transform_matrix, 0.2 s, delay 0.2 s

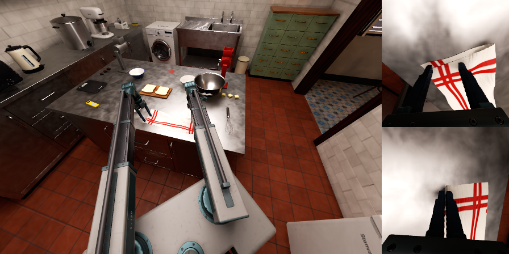R 538 -375 22, -35 -2 -94, -68 69 24, 3. L 740 -75 16, -24 -14 -96, 43 -90 2, 51. Camera 27 -38 700, 54 -31 -78, -49 -87 0
right matrix: -0.639 -0.684 -0.351 0.538 -0.726 0.688 -0.019 -0.375 0.254 0.243 -0.936 0.022; gripper: 0.003
left matrix: 0.872 0.426 -0.241 0.740 0.404 -0.904 -0.137 -0.075 -0.276 0.023 -0.961 0.016; gripper: 0.051

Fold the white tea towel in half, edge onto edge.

right matrix: -0.639 -0.684 -0.352 0.539 -0.726 0.688 -0.019 -0.375 0.255 0.243 -0.936 0.021; gripper: 0.000
left matrix: 0.834 0.503 -0.226 0.744 0.479 -0.864 -0.157 -0.077 -0.274 0.023 -0.961 0.015; gripper: 0.052
